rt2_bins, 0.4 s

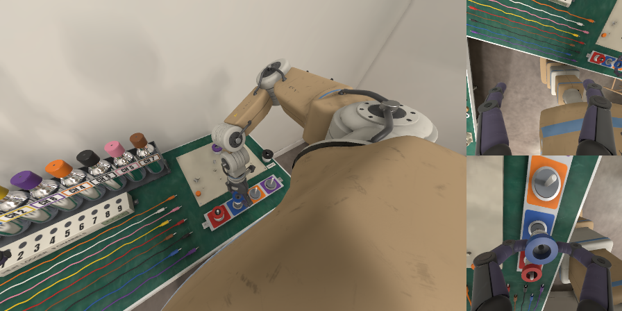R 216 -271 72, -13 2 -99, -98 14 14, 36, tips 0 -29 132, 0 23 129. L 294 183 448, 0 0 -100, 0 -100 0, 126, tips 0 75 146, 0 -74 147. Base. Head -49 51. Camera 67 -59 664, 41 -48 -77, -76 -65 0

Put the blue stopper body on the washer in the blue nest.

0 128 127 104 128 128 128 213 128 128 128 128 127 127 128 128 128 128 128 128 0 128 128 128 128 128 128 128 128 128 128 128
